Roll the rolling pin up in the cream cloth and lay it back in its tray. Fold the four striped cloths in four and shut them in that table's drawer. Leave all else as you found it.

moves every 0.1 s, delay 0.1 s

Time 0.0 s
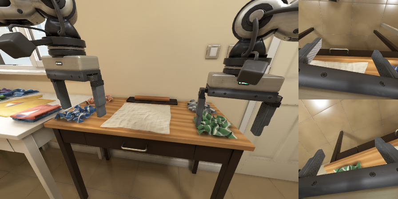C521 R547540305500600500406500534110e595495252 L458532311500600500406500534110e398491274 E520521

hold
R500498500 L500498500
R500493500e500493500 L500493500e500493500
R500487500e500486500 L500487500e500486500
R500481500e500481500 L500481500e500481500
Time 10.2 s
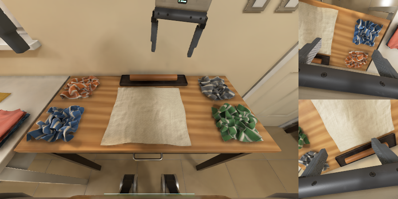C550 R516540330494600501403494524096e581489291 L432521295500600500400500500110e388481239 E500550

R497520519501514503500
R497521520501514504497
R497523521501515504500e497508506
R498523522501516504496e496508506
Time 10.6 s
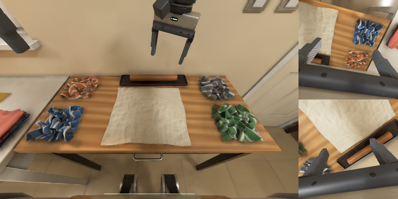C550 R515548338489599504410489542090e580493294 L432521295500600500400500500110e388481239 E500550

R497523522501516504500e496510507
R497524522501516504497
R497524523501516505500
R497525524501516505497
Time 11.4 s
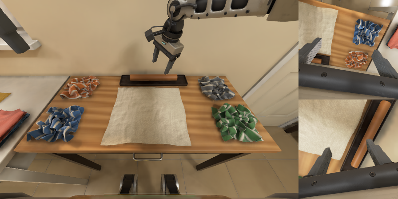C550 R512570358481597513444478580076e574504301 L432521295500600500400500500110e388481239 E500550

R497524522501516504500
R497522522501516504496
R498521521501515504500
R498521520501514504497
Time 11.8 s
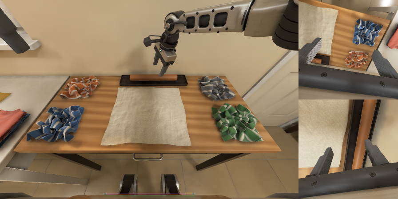C550 R511580368479596519467475591069e569511305 L432521295500600500400500500110e388481239 E500550

R498520519501513504500
R498518517501512503497
R499517516501512503500
R499516515501511503496
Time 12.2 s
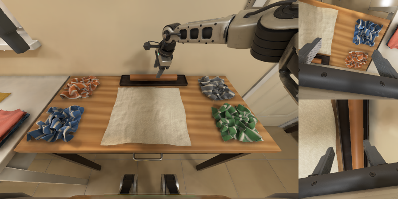C550 R510589376478595524487473595063e564518307 L432521295500600500400500500110e388481239 E500550

R499514514501509502500
R498512512501508502497
R499510510501507502500
R500507508501506501500
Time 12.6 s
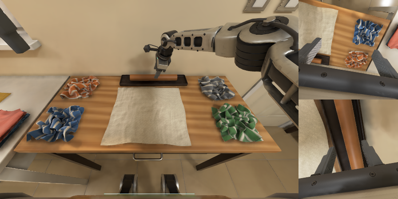C550 R509595382478594528502472596056e559524308 L432521295500600500400500500110e388481239 E500550

R500504504
hold
hold
R500500500
R499502501
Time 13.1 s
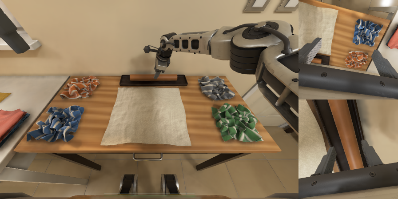C550 R509597384479593530506471596056e557526308 L432521295500600500400500500110e388481239 E500550

R498504501
R499506501
R499506502
R498505502
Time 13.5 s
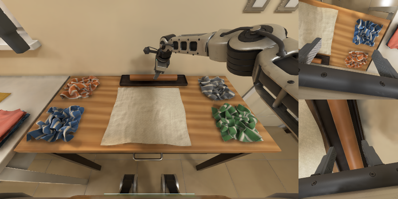C550 R509599384479593530505471596056e556528308 L432521295500600500400500500110e388481239 E500550

R498505501
R499505501500500500497
R499505502
R499505502
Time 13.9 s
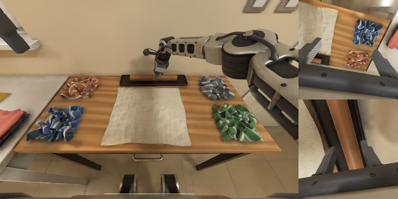C550 R508601385479593530506471596053e554530308 L432521295500600500400500500110e388481239 E500550

R499505502
R498505502
R498506501
R499505501
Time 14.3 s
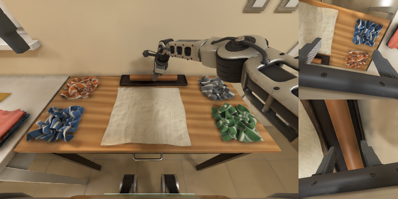C550 R507603386479593529505471596053e552532308 L432521295500600500400500500110e388481239 E500550

R499505502
R498505502
R498505502
R499505502
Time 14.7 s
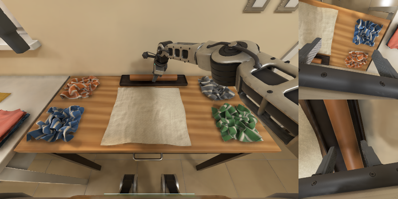C550 R507605386479593529505471596053e550535308 L432521295500600500400500500110e388481239 E500550

R499505501
R499505501
R499503501
hold
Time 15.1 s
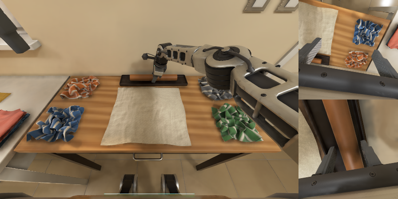C550 R506608387479593530505471596053e547538307 L432521295500600500400500500110e388481239 E500550

hold
R500501500500500500460
R500500500500500500460
R500500499499500500460
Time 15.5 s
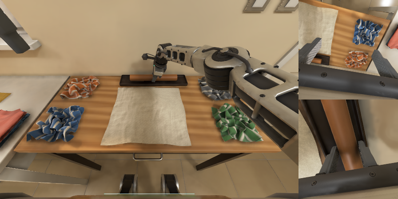C550 R506608387479593530505471595043e547538307 L432521295500600500400500500110e388481239 E500550

R500501500499501500490
R500501500500501500490
R500501500500500500490
hold
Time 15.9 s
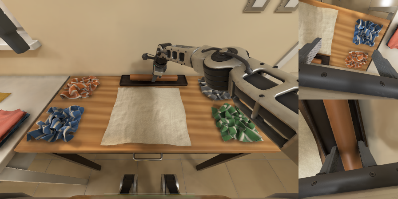C550 R506608387479593530506471596042e546538307 L432521295500600500400500500110e388481239 E500550

hold
hold
hold
R500494499
R500487498
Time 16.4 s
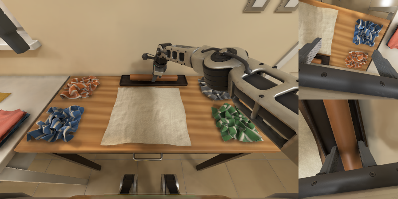C550 R506607387479593529505472596042e547537307 L432521295500600500400500500110e388481239 E500550

R500478499
R500475498
R500479497
R501486495e509484501 Le500500500
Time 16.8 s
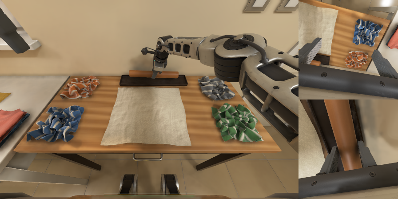C550 R506599386479593529505471596042e550532308 L432521295500600500400500500110e388481239 E500550

R500493492e509485501
R499497487499500501500
R497499480498500501500
R497500474497499500500
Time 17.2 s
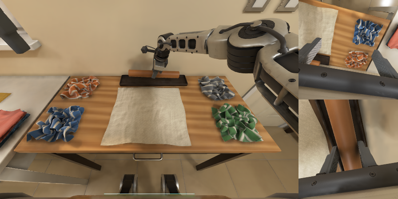C550 R506597381479594528506472596042e555525308 L432521295500600500400500500110e388481239 E500550

R496500468495499500500
R495500463494499500500
R494499459495498500500
R494499456494498500500
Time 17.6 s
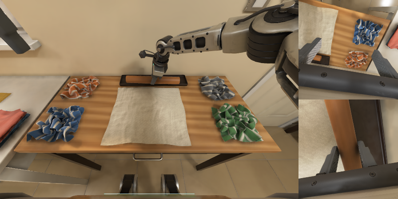C550 R504597366478595521504479598042e562519307 L431521295500600500400500500110e388481239 E500550

R494500455493499500500
R494501454493499500500e505483495
R494501454494498500500e503485496
R494500455494498499500e503487496
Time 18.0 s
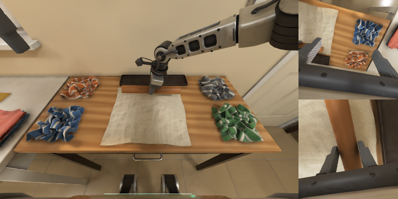C550 R501597346478597512502488599042e567511305 L431521295500600500400500500110e388481239 E500550

R494500458494499500500e501489497
R495501461495499500500
R496501466495499500500
R496501471496499500500
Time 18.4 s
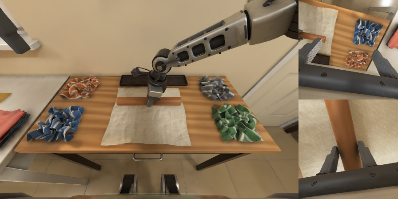C550 R499598328478598504500496600042e567506303 L432521295500600500400500500110e388481239 E500550

R497501478497499500500
R498501483
R499503489
R500506493
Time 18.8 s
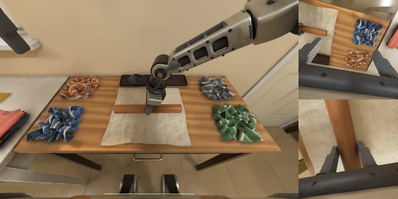C550 R498599319478598500499500600042e567504303 L432521295500600500400500500110e388481239 E500550

R500509496
R500511496
R500511497
R500508497
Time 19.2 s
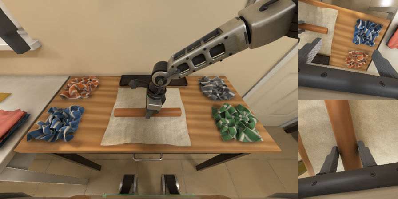C550 R498604317478598500499500600042e565506304 L432521295500600500400500500110e388481239 E500550

R500504499
hold
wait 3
R500500500
R500502500
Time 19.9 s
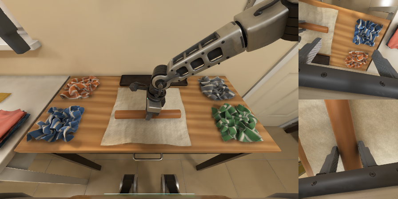C550 R498605316478598500499500600042e565506304 L432521295500600500400500500110e388481239 E500550

R500504500
R500504500e502509502
R500504500e505510502
R501504500
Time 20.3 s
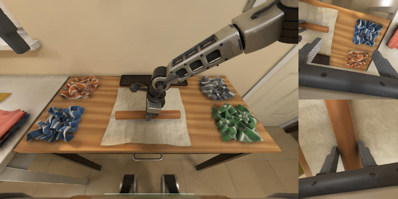C550 R498607316479598500499500600042e565508305 L431521295500600500400500500110e388481239 E500550

R501504500
R500504500
R499504500
R500499500
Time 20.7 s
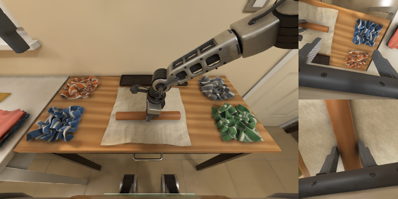C550 R498609316478598500499500600042e565510305 L432521295500600500400500500110e388481239 E500550

hold
hold
hold
hold
hold
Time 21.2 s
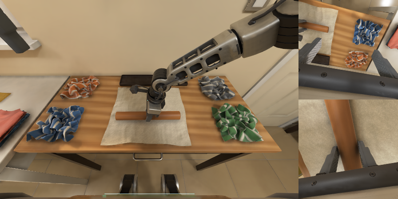C550 R498609316478598500499500600042e565510305 L432521295500600500400500500110e388481239 E500550

hold
R499500500500500500512
hold
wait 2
R501499500
